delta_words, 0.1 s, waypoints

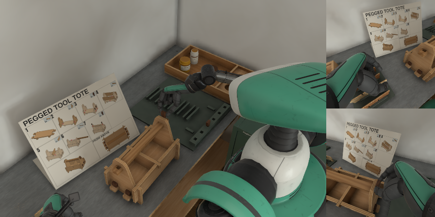R 8 912 913, -33 83 -45, -82 -1 57, 7, tips 16 32 124, 15 63 125, 7 45 62, -10 43 56, -22 42 51. L -269 937 517, 38 86 33, 65 0 -76, 20, tips 15 -22 124, 15 -71 125, 6 -44 74, -10 -40 66, -21 -39 60. Base. Camera 1131, 0 70 71, 100 0 0

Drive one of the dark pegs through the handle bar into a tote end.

R down 4 near 1 tipaway 0 close 7t501520493i504480492m500499501r500500500l501499501 L right 0 tipaway 0 close 1t500500500i500500500m500500499r500500500l501500499
